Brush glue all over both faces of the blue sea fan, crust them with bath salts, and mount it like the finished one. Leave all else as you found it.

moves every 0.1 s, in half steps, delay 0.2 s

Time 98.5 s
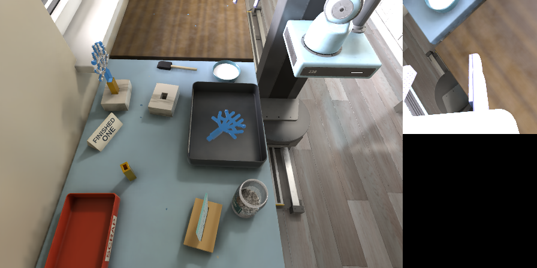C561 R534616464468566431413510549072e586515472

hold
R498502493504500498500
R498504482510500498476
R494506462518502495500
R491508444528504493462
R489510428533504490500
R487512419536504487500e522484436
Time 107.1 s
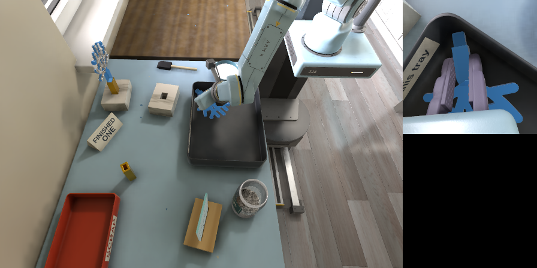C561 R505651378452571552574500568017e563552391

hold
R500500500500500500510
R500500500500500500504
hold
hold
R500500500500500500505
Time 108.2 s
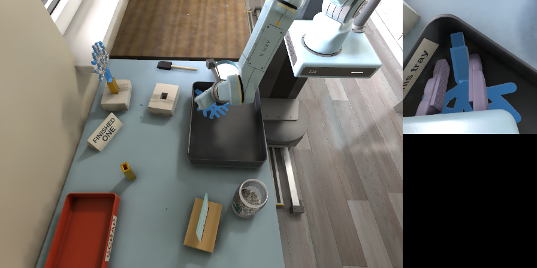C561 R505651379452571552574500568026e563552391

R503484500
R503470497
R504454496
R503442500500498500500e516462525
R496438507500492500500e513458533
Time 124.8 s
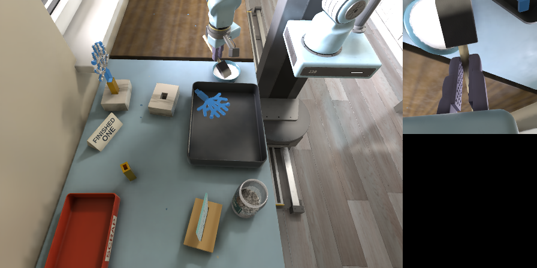C561 R514627395498600503423500436008e568525429

R486522413499504501500
R487524430
R490524445500502500500
R494520465
R496518480
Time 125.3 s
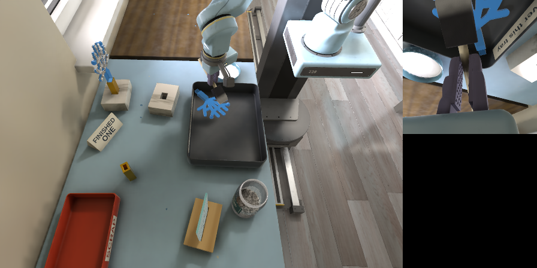C561 R510632369498600502421500439008e562537412

R500518492
R500520497
R500524500503500503500e491512495
R499526501504500504500
R499522501503500503500
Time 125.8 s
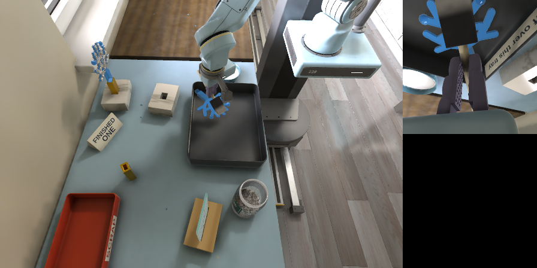C561 R510637365498600503421500439008e560540409

R499512501503500503500
R496504507
R492502512
R490502515
R490500515501500501500
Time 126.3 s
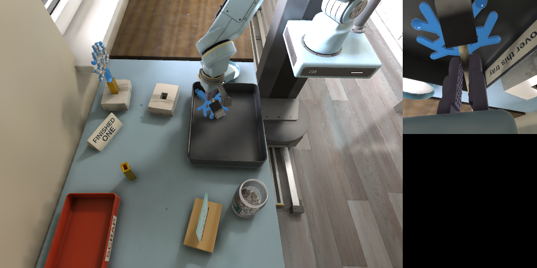C561 R509641366496600505421500439009e559542408

R490500515
R490500515
R490500515
R488500513
R489500512501500501500
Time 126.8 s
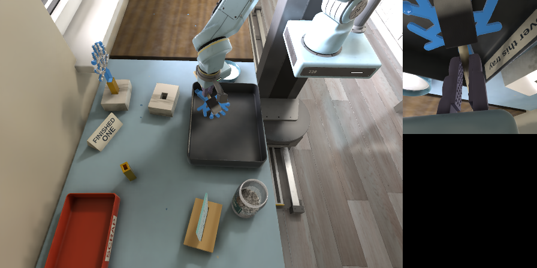C561 R506641370495600506421500439008e558542410

R491500513
R495500509
R497498503
R499492499501502499500
R497484497500510500500
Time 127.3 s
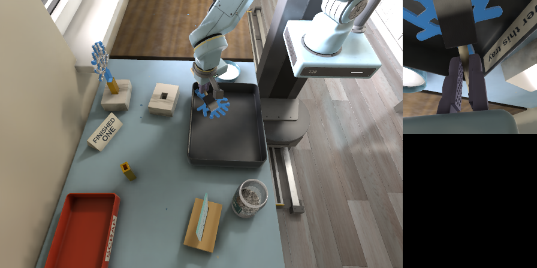C561 R504641373495600506421500439008e557542411

R490484491500530500500
R483490483500546500500
R483502480503550500500
R485508484504542501500
R492508491503524503500
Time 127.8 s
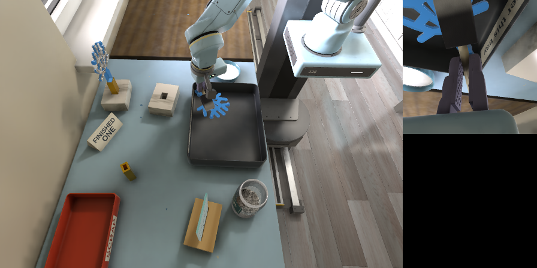C561 R501638370497600508408500461008e558544406

R497504497
hold
R499500501500500500500
hold
hold
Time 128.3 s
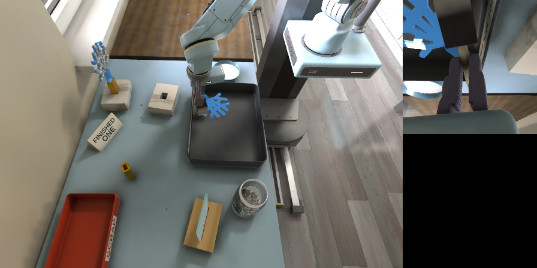C561 R500639369497599510403500475008e558546404

R500508500503500500500
R500512500504502501500
R502510507504510501500e497504500
R505504518503518500500
R506500524503520500500
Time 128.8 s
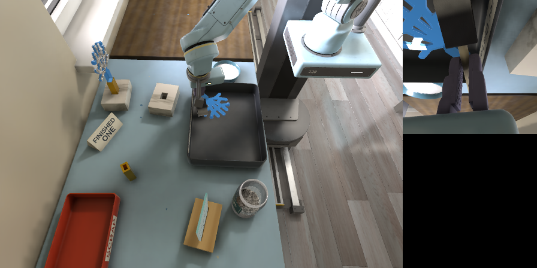C561 R500641369497599512403500477009e557547403

R505500521501520501500
R505500518501522501500
R507500519501522499500
R508500518503520500500
R507500519503520500500
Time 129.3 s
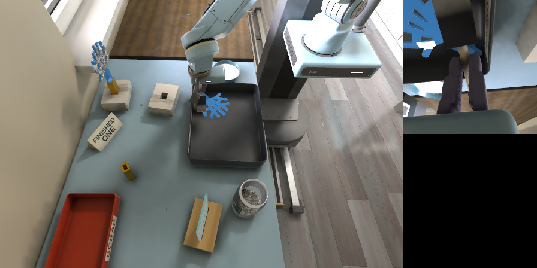C561 R501641374499599514400500495009e558546404

R507500517503522500500
R505500518503522500500
R507500517501520499500
R508500515500518500500
R505500510500512500500
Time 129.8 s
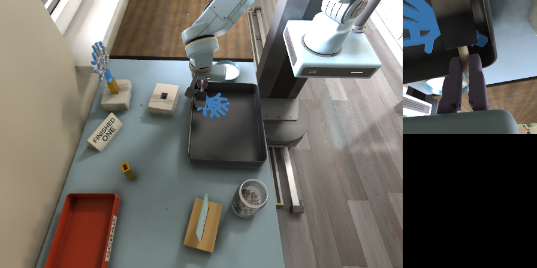C561 R503641379503599516401500516009e559544404

R503498503
R500492503
R503482505499500501500
R506468511496496502500
R510456519497492500500
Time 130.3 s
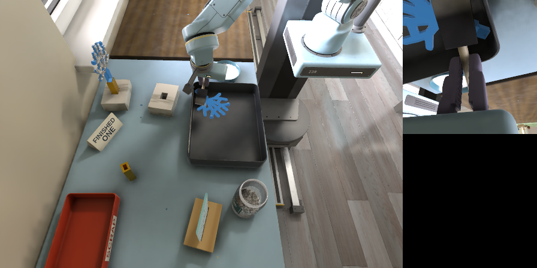C561 R504640381504599516403500523008e560543405

R513452533500484500500
R515456543500474500500
R520466553503462500500e522458544
R523478561504454498500
R524492564503448500500
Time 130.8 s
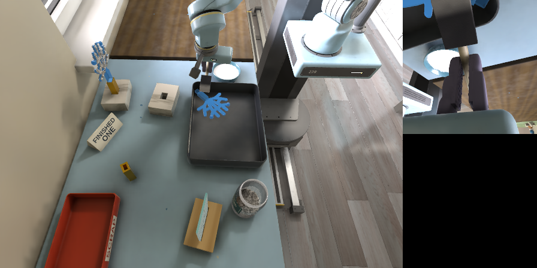C561 R507630388501599514401500511008e566533412

R525500565503444500500
R528510565503448500500
R528518562503456500500
R526528552503468500500
R522534541503478500500
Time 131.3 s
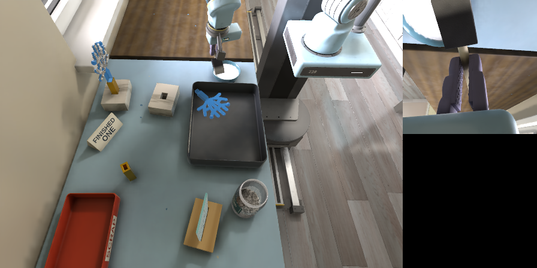C561 R514628407493598516408500460008e572523425

R516538530501488501500
R512540519501496501500
R509534508
R503528503e484512497
R501520501
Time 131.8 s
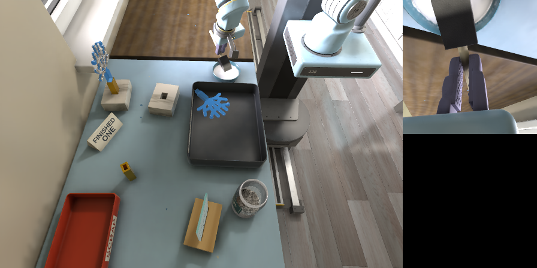C561 R518637416490598516415500447008e571524426

R499514501
R500508500
hold
hold
hold
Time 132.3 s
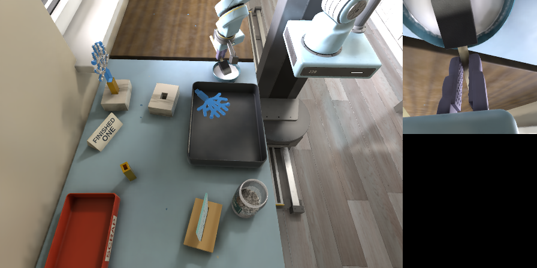C561 R519642417490598517415500447008e568526425

hold
R500494500
R499486499
R498476496499500499500
R500468492497500497500
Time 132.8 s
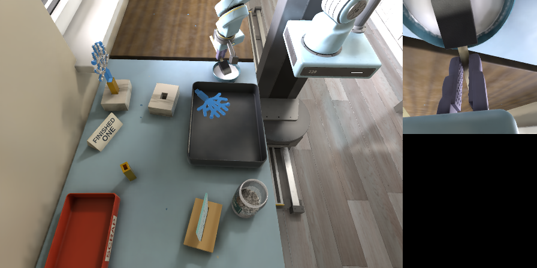C561 R519642417490598517415500447008e568526425

R496456478496496499500
R493450459497492500500
R491456435499488499500
R486466413499484499500
R486482399500482500500e491516465
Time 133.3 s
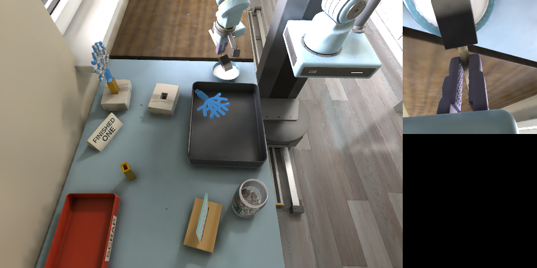C561 R518631410490599514417500444008e573522427

R485496390500482500500e482526457
R485510393500482500500e477534450
R486518399500482500500e477538448
R488524414500484500500e479538452
R492528431499488501500e481534459
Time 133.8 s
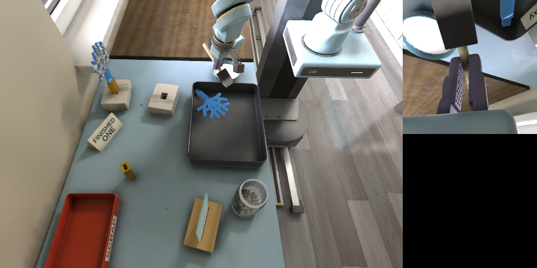C561 R515628385489599512427500432008e570527417

R495524455499492501500e486526474
R496520475
R498520490500498500500
R500520497
R501522501503500503500
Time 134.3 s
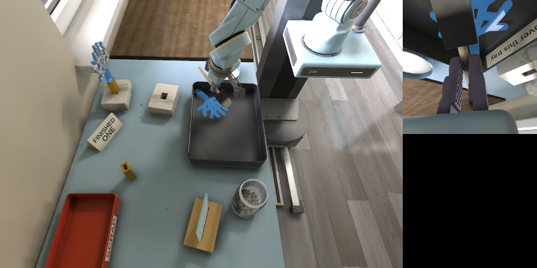C561 R513635368487599511434500425008e565536407

R500526503504500504500
R500522500504500504500
R499512501
R495504506500500503500
R488502511
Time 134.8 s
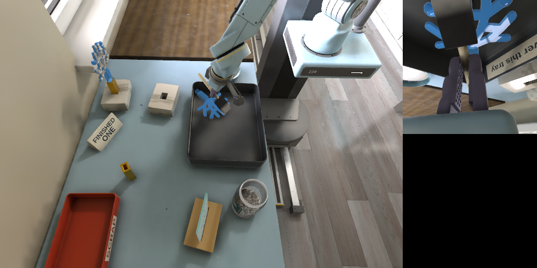C561 R513641368485598514434500425009e565538404

R487502512501500501500
R487500512
R487500512
R487500512
R488500511501500501500
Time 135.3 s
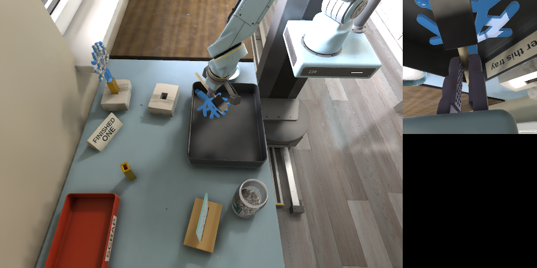C561 R510641370484598514434500425009e564539405

R487500512
R487500512
R487500512
R493500507
R499498501
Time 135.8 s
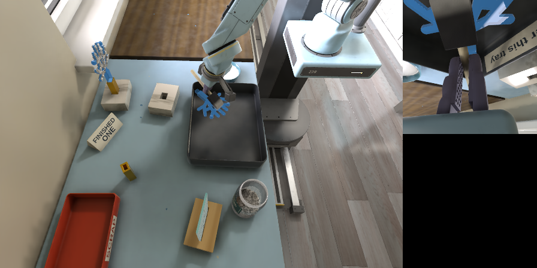C561 R506641374483597515434500425008e562539407

R501492501501498501500
R504484501501490501500
R513484506500470500500
R521490513500454500500
R523500513500450500500e506476532
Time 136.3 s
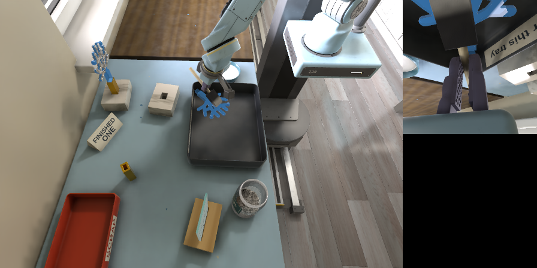C561 R506639375482597514439500421008e564537409

R520508510500458503500e504484522
R513514506502474504500e504494504
R506514502503490505500e504502493
R500510500e502502491
hold
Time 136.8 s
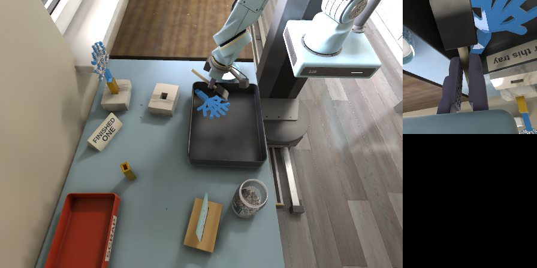C561 R511640378476597508470500405008e565533412

hold
hold
R491502498500492500500
R483502495500482503500
R479500497500480503500
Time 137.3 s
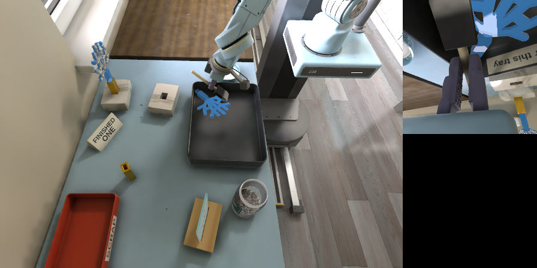C561 R511641378475596508470500405009e565534412

R481500494500480503500
R481500494500478503500
R483500495500478503500
R483500495499480501500
R484500494500480500500
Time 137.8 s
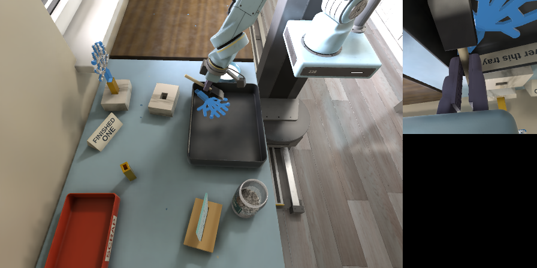C561 R506641376472596504488500401009e562535414

R483500495501480501500
R484500494500478503500
R483500495499478501500
R486500498499480501500
R491500498
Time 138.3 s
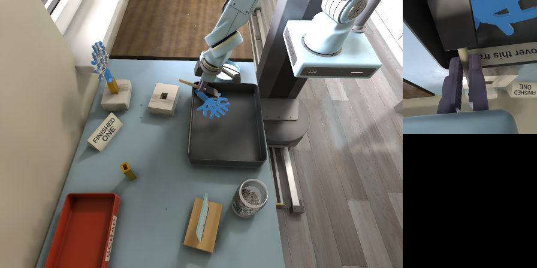C561 R501641375470595498508500400009e559537417

R497498497
R500492497500500500500
R500482497
R497468497500500497500
R497458500501502496500
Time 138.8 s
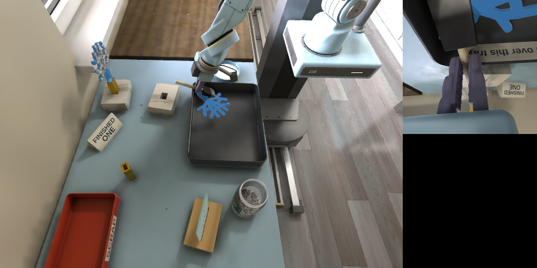C561 R499640374470595495517500401008e558537419

R500452508501506496500
R507450517501510499500e518474524
R512456535500518500500e528466522
R520468553500528503500e539462516
R528480562500540503500e542464510
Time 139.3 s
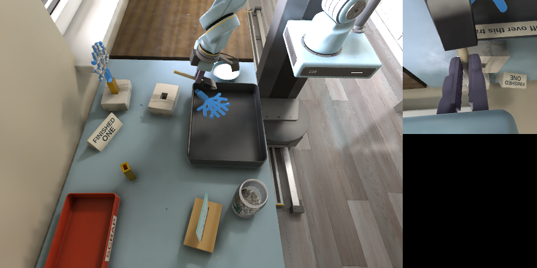C561 R500629376472596497513500401008e561533423

R531490570500548503500e541468505
R533500577500554503500e536472502
R534506579501556501500
R533514577501550501500
R531522570503542503500
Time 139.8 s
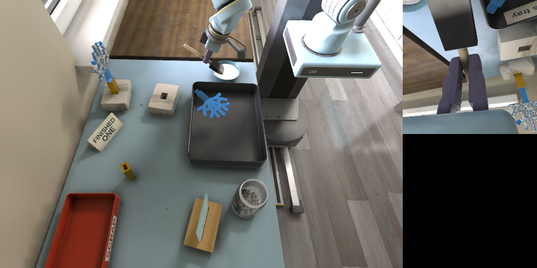C561 R507624393470595507474499403008e571523426

R526534555503530503500
R522542541501518501500
R516548530501508501500
R511546518
R506538508
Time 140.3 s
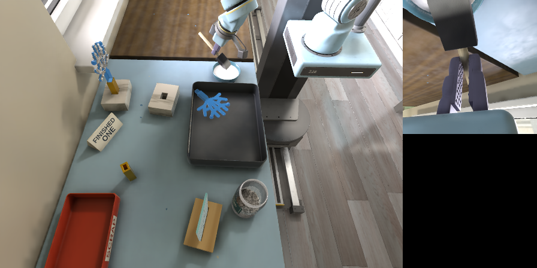C561 R514633411473594519442500418008e574522423

R502528504
R500520500e487512497
R500514500
R501508501
R500504500
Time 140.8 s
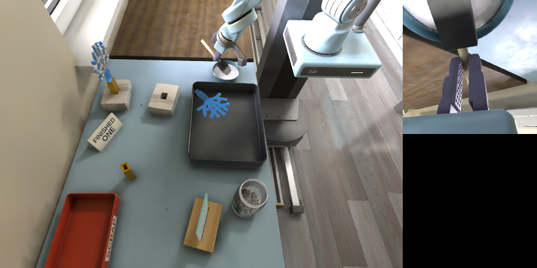C561 R515642413473594519442500418008e570526420

hold
hold
hold
R500494500
R500488500
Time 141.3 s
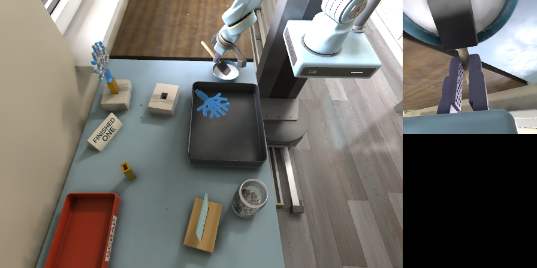C561 R515642413473594519442500418008e570526420

R500480497499502499500
R497470495498502496500
R493458483498502496500
R491454471499504499500
R486458450499508499500
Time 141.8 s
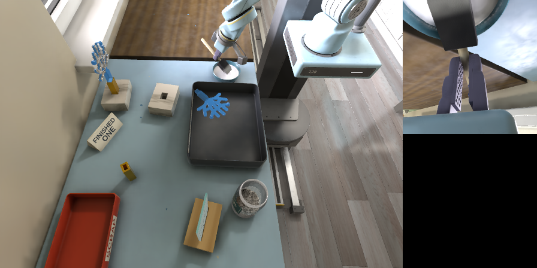C561 R515637412474595519441500419008e572523424

R482464430499510499500
R478478413500512500500
R477492405500512500500e480530453
R476508404500514500500e473540449
R476518412500512500500
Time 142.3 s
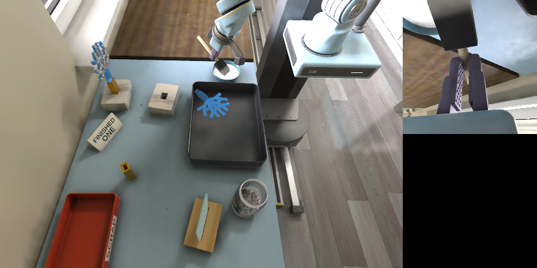C561 R511627394477595520435500424008e572526417

R482526427500510500500
R485526444499508501500
R491524462
R496520478500502500500
R497518492501502501500
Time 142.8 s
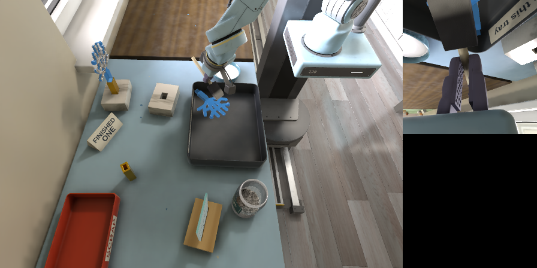C561 R506633374479595522428500431008e566537405

R499518499
R501524501503500503500
R501528501504500504500
R500522500504500504500
R499510501503500503500
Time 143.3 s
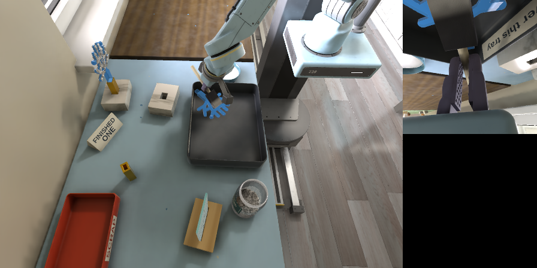C561 R506638373478595523427500432008e565540402

R496504504503500503500
R493504507503500503500
R493502507503500503500
R492500509503500503500
R493500507
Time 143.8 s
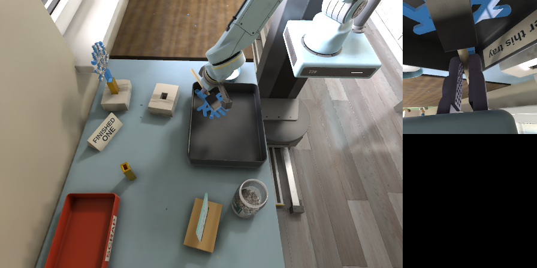C561 R505641374475593527427500432009e565541399

R492500509503500503500
R492500509
R493500507503500503500
R492500509
R493500507501500501500
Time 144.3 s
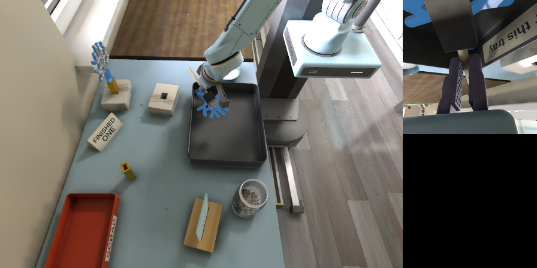C561 R503641375474592529427500432009e565542399

R491500508501500501500
R491500508503500503500
R492500509
R493500507503500503500e496500504
R492500509
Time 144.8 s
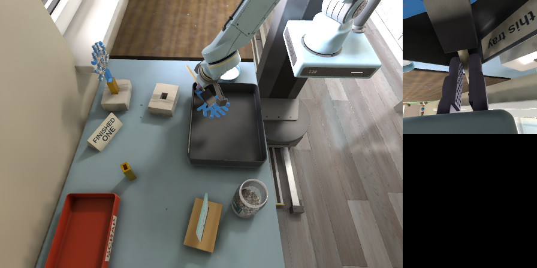C561 R501641378472591530427500432009e565542399

R492500509503500503500
R493500507
R495500506
R495500506501500501500
hold
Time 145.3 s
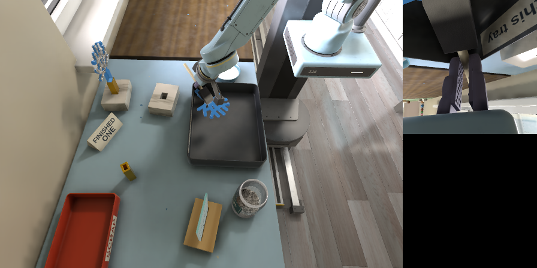C561 R499641380470590532427500432009e564543400

R500494500501500501500
R500486500
R500482500
R500484500
R500492500
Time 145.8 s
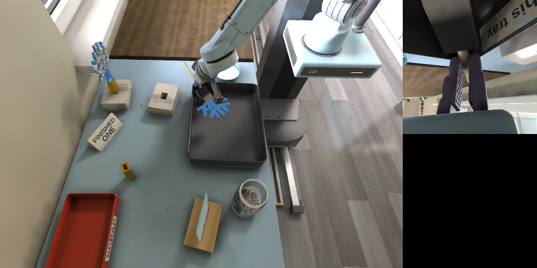C561 R498639380469589533427500432008e565542400

hold
hold
R499492501499500499500
R498484506497498497500
R494476510494492495500
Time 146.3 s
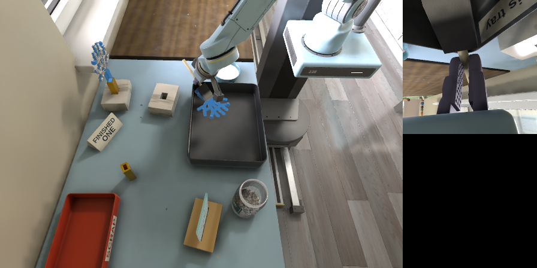C561 R498638380470589533427500432008e565541401

R491474513493482493500
R488474516492466491500
R487480515492452491500
R485488516495440490500
R488496516495434490500
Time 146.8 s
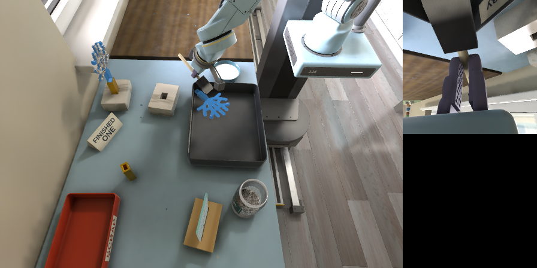C561 R496631384470593522441501419008e564535411

R488500516495430490500e476492575
R488500516497428492500e473500578
R490500518500428492500e472506577
R490500518501428490500
R488500519502428491500
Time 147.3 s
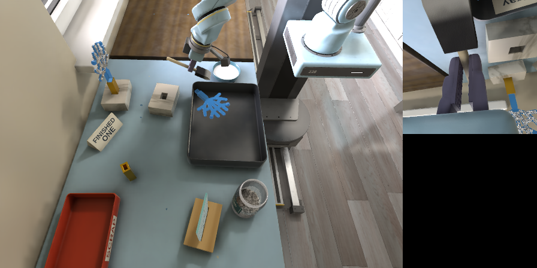C561 R492630388471596500502500400008e558534431

R488502519502428491500
R491502519504428493500
R491504519504428493500
R491504519507428493500
R491504522508428494500e473536540
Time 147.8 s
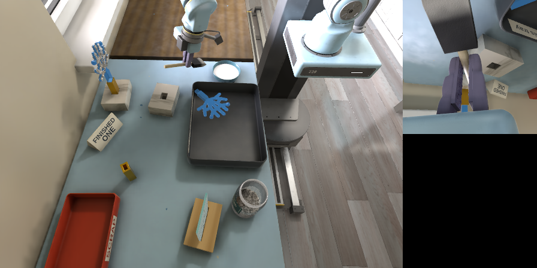C561 R490630393484598487564501423008e549540447

R491504522507428495500
R490506523508428497500
R490506520510428498500
R489506522508426500500
R489508525508428500500
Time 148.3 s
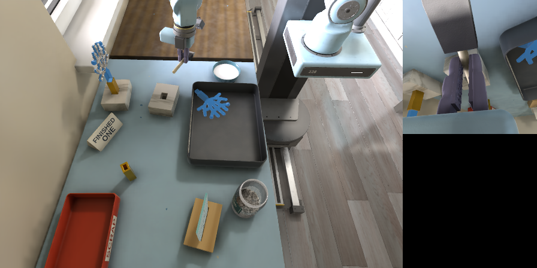C561 R487632399497599489598500481008e543548454

R487508523509430502500
R489508522510428504500e489518509
R487508523509426505500
R487510523507428504500
R486508522506428505500
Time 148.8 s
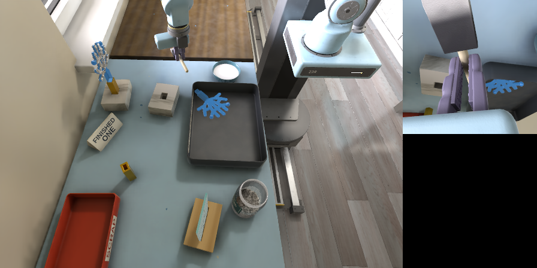C561 R484634405501600497588501547008e540553457

R486508522506428508500
R486510522506428508500
R488516519505436507500e496512523
R488524519502442507500
R490534518502454507500
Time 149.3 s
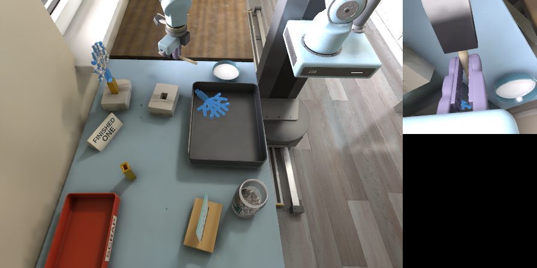C561 R480636411495600502545500589008e540554459

R491544513502468507500
R492550509500484506500
R493550507500494503500
R498540506500498503500
R499528501
